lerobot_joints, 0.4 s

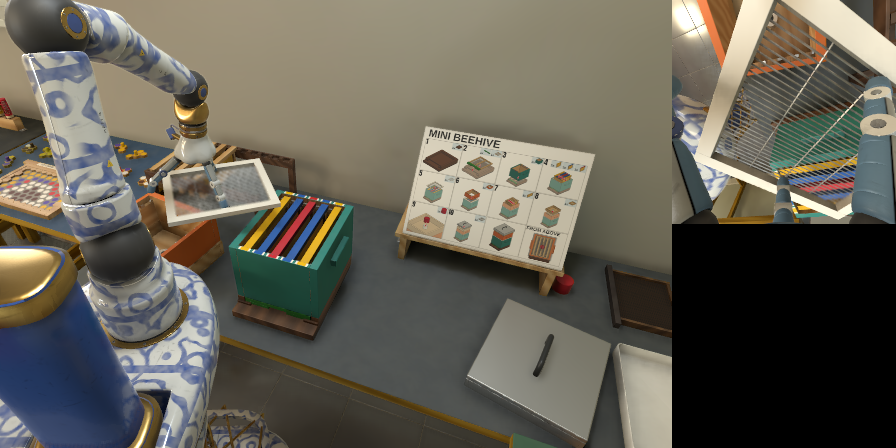R joints -35 12 -49 123 19 54 44, 397 -35 296, -3 11 -99, 34 -93 -11, 142, tips 0 -105 130, 83 47 141, -84 47 141. Torso joints 584. Base. Camera -487 -352 884, 78 -2 -62, -2 -100 0
{"j1.pos": -34.8, "j2.pos": 12.0, "j3.pos": -49.5, "j4.pos": 123.3, "j5.pos": 18.6, "j6.pos": 53.6, "j7.pos": 44.1, "grip.pos": 100, "thumb_x.pos": 0.0, "thumb_y.pos": -105.3, "thumb_z.pos": 130.4, "index_x.pos": 82.9, "index_y.pos": 47.1, "index_z.pos": 141.1, "middle_x.pos": -83.5, "middle_y.pos": 47.0, "middle_z.pos": 140.7, "t1.pos": 584.0, "forward.pos": 0.0, "left.pos": 0.0, "turn_left.pos": 0.0}

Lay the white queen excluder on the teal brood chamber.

{"j1.pos": -26.1, "j2.pos": 11.4, "j3.pos": -52.9, "j4.pos": 122.9, "j5.pos": 14.1, "j6.pos": 56.6, "j7.pos": 17.2, "grip.pos": 100, "thumb_x.pos": 0.0, "thumb_y.pos": -105.4, "thumb_z.pos": 130.4, "index_x.pos": 105.2, "index_y.pos": 50.8, "index_z.pos": 115.3, "middle_x.pos": -105.7, "middle_y.pos": 50.2, "middle_z.pos": 115.4, "t1.pos": 584.4, "forward.pos": 0.1, "left.pos": 0.0, "turn_left.pos": 0.0}
